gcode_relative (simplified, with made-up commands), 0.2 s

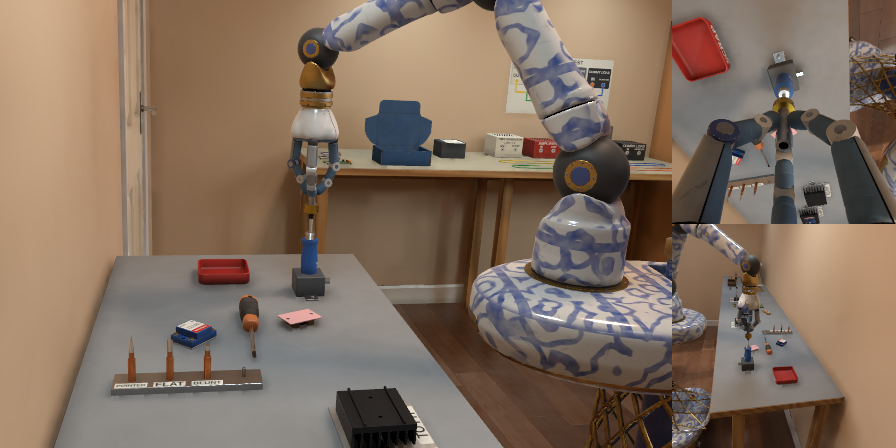R 490 -219 206, 0 0 -100, -83 56 0, 8, tips 0 -12 147, 11 6 146, -10 6 147. Base. Camera 485 1044 458, -3 -97 -25, -100 2 5

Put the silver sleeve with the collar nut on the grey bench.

G91 G1 X-0.5 Y-8.8 Z39.1 A0.0 B0.0 C0.0 S0.0
